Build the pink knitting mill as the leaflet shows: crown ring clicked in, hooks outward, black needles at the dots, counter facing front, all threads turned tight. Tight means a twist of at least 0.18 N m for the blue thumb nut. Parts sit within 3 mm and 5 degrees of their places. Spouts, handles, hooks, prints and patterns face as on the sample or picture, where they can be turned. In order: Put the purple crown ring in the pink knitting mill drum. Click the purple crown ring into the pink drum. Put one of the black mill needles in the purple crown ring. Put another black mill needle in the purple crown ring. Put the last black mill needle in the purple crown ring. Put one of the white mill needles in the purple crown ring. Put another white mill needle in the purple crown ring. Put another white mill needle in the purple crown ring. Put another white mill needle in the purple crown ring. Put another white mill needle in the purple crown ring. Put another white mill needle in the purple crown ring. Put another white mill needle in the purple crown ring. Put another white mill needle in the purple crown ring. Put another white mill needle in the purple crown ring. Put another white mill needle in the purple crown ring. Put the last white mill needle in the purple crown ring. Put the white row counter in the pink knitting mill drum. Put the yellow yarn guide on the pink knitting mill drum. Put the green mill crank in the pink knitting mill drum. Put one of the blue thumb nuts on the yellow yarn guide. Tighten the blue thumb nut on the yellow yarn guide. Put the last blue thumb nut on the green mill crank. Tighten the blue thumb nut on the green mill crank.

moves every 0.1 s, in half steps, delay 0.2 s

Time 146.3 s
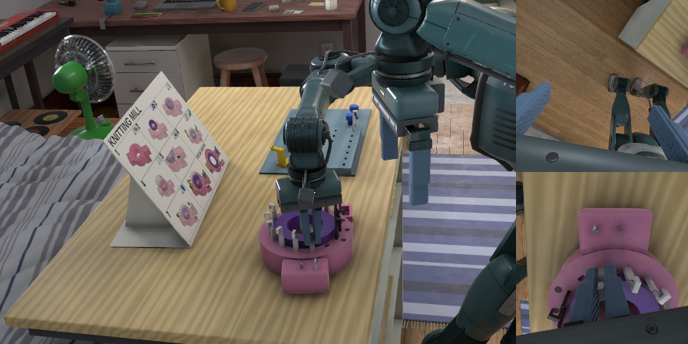C527 R507682526499600500401499485008e526628600 L534605443499600500489500599110e597579413

R500508500
hold
R500500500
hold
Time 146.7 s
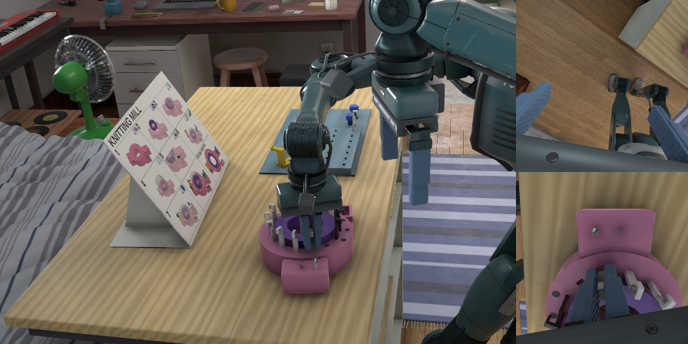C527 R507684526499600500401499485008e526629600 L534605443499600500489500599110e597579413

R500500500500500500510
hold
hold
hold
hold
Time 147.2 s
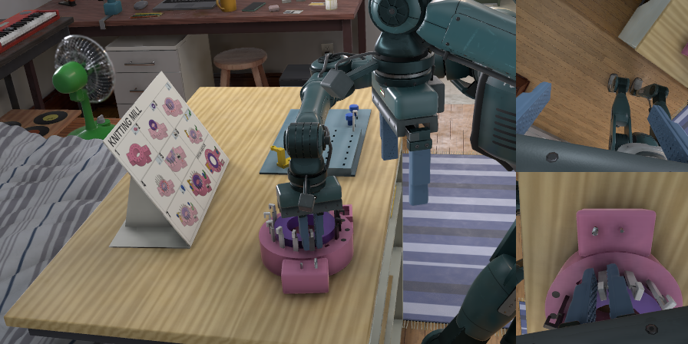C527 R507684526499600500401499485018e526629600 L534605443499600500489500599110e597579413

hold
hold
R500482500
R503460503500502500500
R506434511500506500500
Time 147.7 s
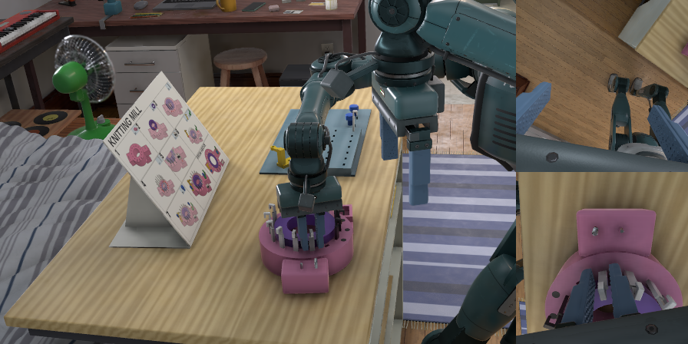C527 R507684526499600500401499485018e526629600 L534605443499600500489500599110e597579413

R510422528500510500500
R517438559500522500500
R524468586500532500500
R525490601500538500500
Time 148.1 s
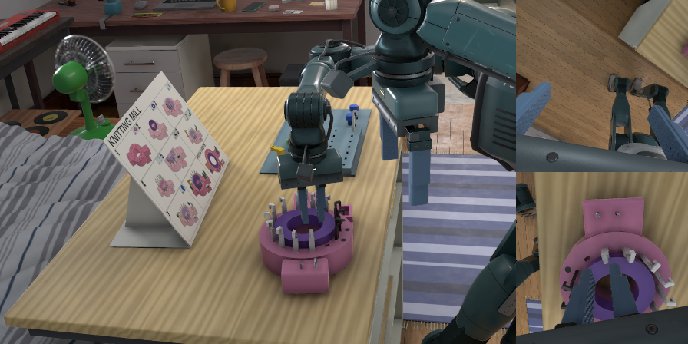C527 R509670531499600499400499491018e526622603 L534605443499600500489500599110e597579413

R527500602500540500500
R527504602501540499500e543496598
R527504602501538499500
R525504601500538500500
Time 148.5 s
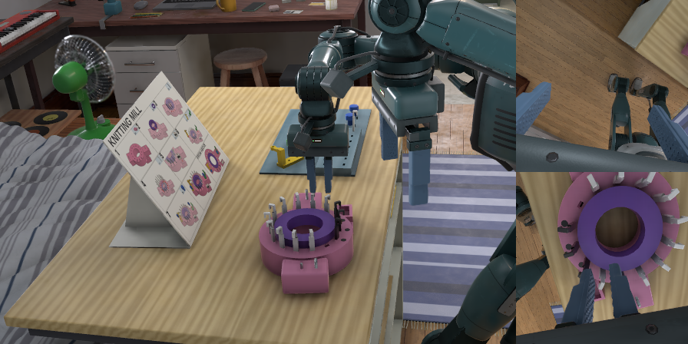C527 R514667552498600499402499520018e531621622 L534605443499600500489500599110e597579413

R525504601500540500500
R527504602500540500500
R527504599501538499500
R527504602501538499500
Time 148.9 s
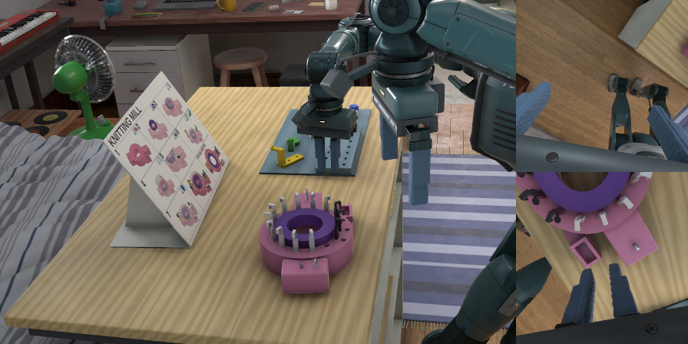C527 R521668577498600499414499551018e549621647 L534605443499600500489500599110e597579413

R525502601500538500500
R525502601500538500500
R525504601500538500500
R527504602500540500500
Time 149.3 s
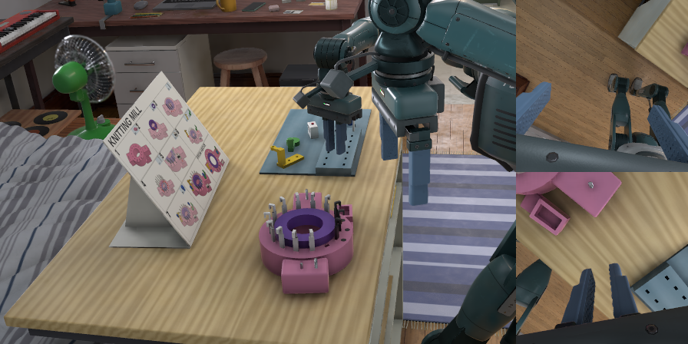C527 R526669599498600500432499573018e569621661 L534605443499600500489500599110e597579413

R527502602501540501500
R525502601501538501500
R525504601500538500500
R524504602500538500500
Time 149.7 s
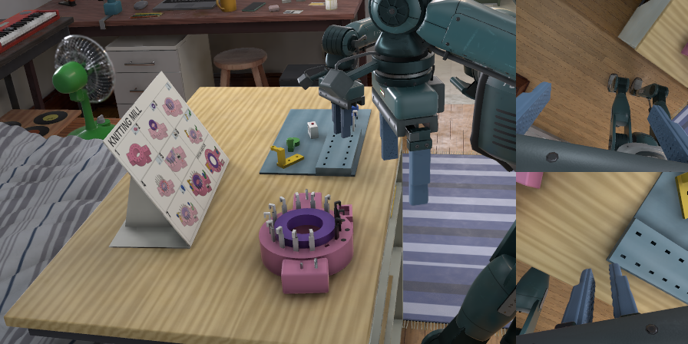C527 R532670621497600500456498590018e592619668 L534605443499600500489500599110e597579413

R525504601500538500500e581494503
R525504601500538500500e572500498
R525502601500540500500
R525504601500538500500
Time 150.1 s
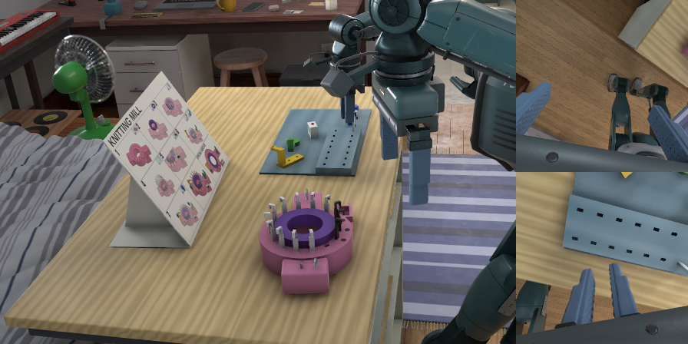C527 R537670643497600500484499599018e610617668 L534605443499600500489500599110e597579413

R527508599500538500500
R525522598500538500500
R520538588501534501500
R511558556501522501500e510504498
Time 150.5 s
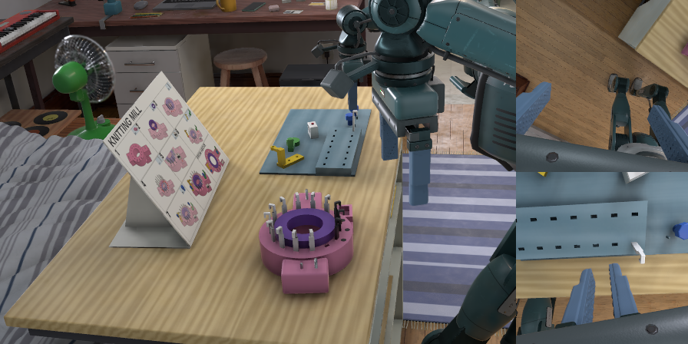C527 R542672662497600500510500600018e618616667 L534605443499600500489500599110e597579413

R504568522
R500558506
R499542501
R499522499500500500500
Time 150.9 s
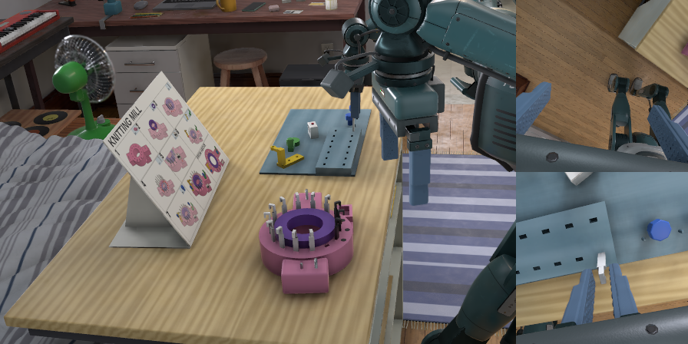C527 R545686673497600501523500597018e620616667 L534605443499600500489500599110e597579413

R500508500
R500500500
hold
hold
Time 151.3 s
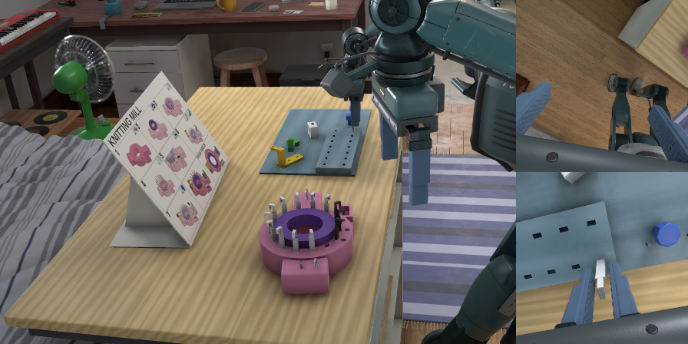C527 R545689673497600501523500597018e619616667 L534605443499600500489500599110e597579413

hold
R500500500500500500489
hold
hold
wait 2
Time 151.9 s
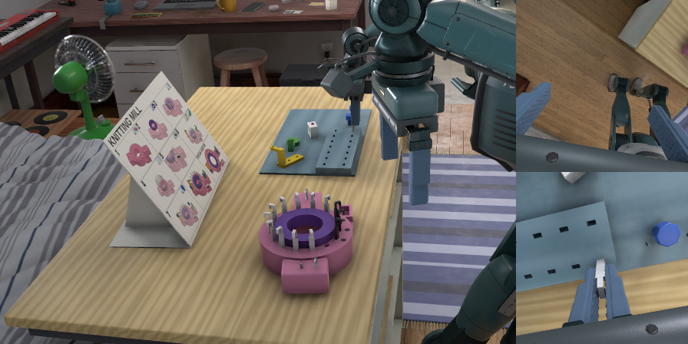C527 R545689673497600501523500597008e619616667 L534605443499600500489500599110e597579413

R500500500500500500497
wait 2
R500486500
R500472500
R501462499
R500458492
R491450468500506500500e500506500
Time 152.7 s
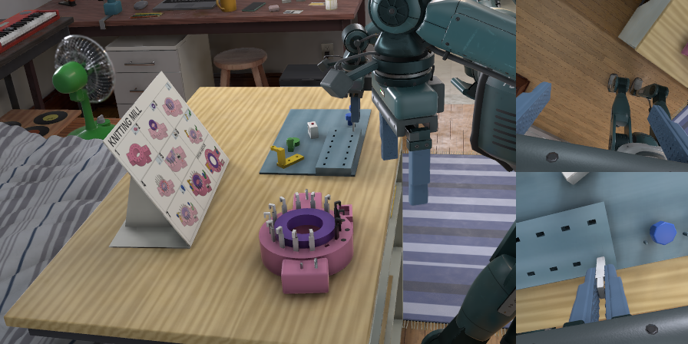C527 R545686673497600501523500597008e620615667 L534605443499600500489500599110e597579413

R481446440500510500500
R473458416500512500500
R468476401499514499500
R466486394499516499500
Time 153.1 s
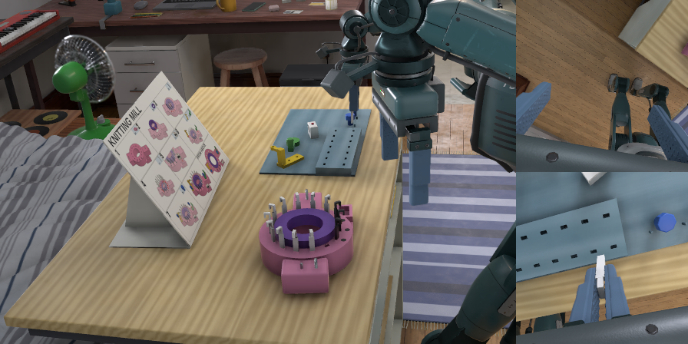C527 R542674663497600501527500596008e618616667 L534605443499600500489500599110e597579414

R466490394499518499500
R467490393499518499500
R469490394499516499500
R469490391499516499500
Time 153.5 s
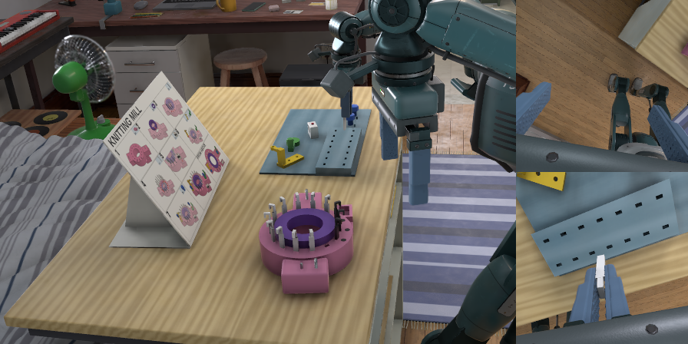C527 R535671643497600501537500593008e608617669 L534605443499600500489500599110e597579414

R469490394500516500500
R472488394499516501500e398506481
R473488392497516500500e399500471 Le501496499
R477490391499518499500e395500462
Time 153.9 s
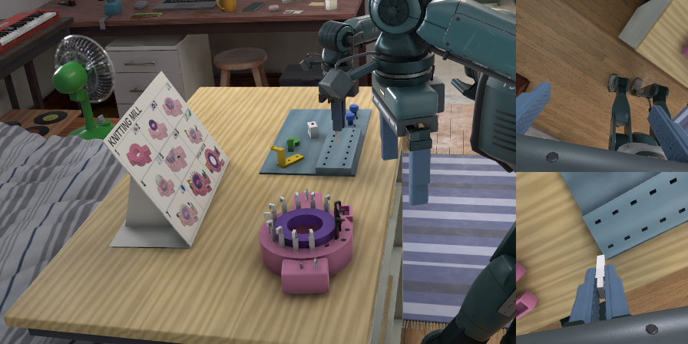C527 R529669620498600502548499588008e587620667 L534605443499600500489500599110e597579414

R479490392500518500500e395502452
R480490391500516500500
R481490392499516499500
R483488390497516500500
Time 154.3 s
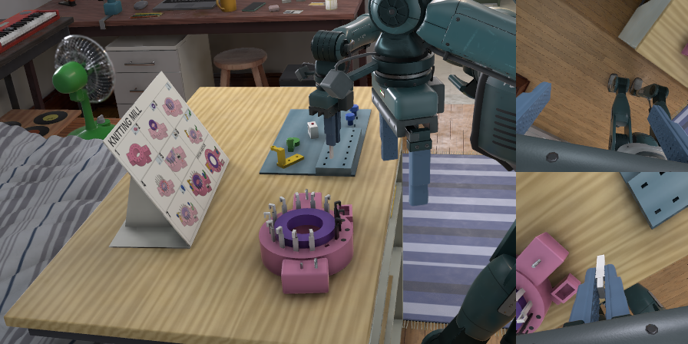C527 R523666596498600501559500581008e565620659 L534605443499600500489500599110e598579413

R484488389497516500500
R487490392500516500500
R487492389500516500500e430490405
R487492389497516500500e442486403
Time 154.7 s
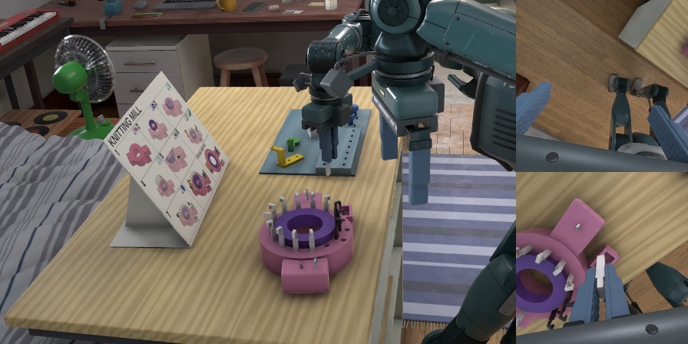C527 R519663569499600501569500572008e540619637 L534605443499600500489500599110e598579413

R488494387497516500500
R488506390500516500500
R487522394500516500500
R488546417497514500500
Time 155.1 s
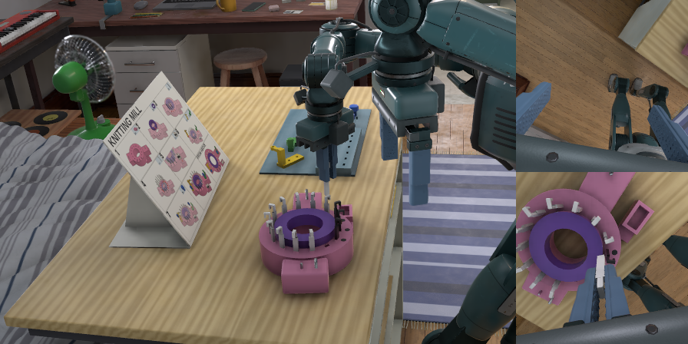C527 R517662545499600501577500563008e529617615 L534605443499600500489500599110e598579413

R490564445497510500500
R493556472
R497536492
R499518501
